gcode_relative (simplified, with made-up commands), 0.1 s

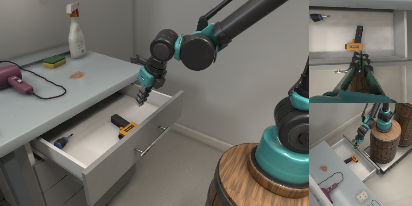R 711 39 872, 39 -9 -92, -22 -97 0, 0. Camera 295 626 1299, 44 -73 -52, -84 -54 4

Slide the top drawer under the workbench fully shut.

G91 G1 X-22.4 Y0.5 Z-1.0 A0.6 B1.0 C-0.3 S1.4
